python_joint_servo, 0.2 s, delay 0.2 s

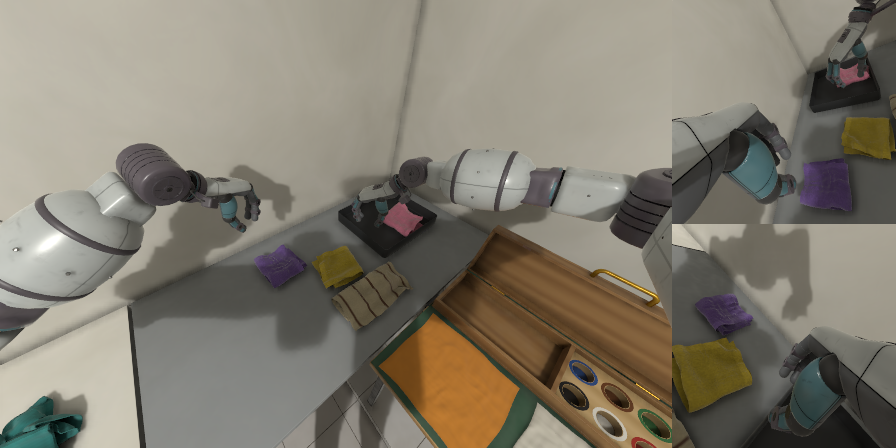R joints 97 55 -97 92 98 -39 -21, 752 -241 972, 2 2 -100, 62 78 3, 50, tips 21 23 153, 30 93 154, 5 93 154. L joints 64 49 -42 121 55 -76 25, 659 147 1106, 8 -4 -100, -86 50 -9, 24, tips 21 -36 153, 30 -81 155, 6 -81 154. Torso joints 531. Base. Head -10 42. Camera 157 -15 1514, 73 -13 -67, -17 -98 0
right.servo_j([1.695, 0.967, -1.695, 1.614, 1.707, -0.685, -0.361])
right.gripper.move(0.050)
right.move_thumb(0.021, 0.023, 0.153)
right.move_index(0.030, 0.093, 0.154)
right.move_middle(0.005, 0.093, 0.154)
left.servo_j([1.113, 0.850, -0.733, 2.105, 0.961, -1.331, 0.431])
left.gripper.move(0.024)
left.move_thumb(0.021, -0.036, 0.153)
left.move_index(0.030, -0.081, 0.155)
left.move_middle(0.006, -0.081, 0.154)
torso.move(0.531)
base.move(0.000, 0.000, 0.000)
head.move(-0.175, 0.734)

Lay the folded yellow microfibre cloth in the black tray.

right.servo_j([1.635, 0.918, -1.633, 1.544, 1.923, -0.803, -0.783])
right.move_index(0.030, 0.092, 0.154)
left.servo_j([1.112, 0.850, -0.733, 2.104, 0.961, -1.330, 0.431])
left.move_thumb(0.022, -0.035, 0.153)
left.move_index(0.030, -0.080, 0.155)
left.move_middle(0.006, -0.080, 0.154)
head.move(-0.176, 0.735)
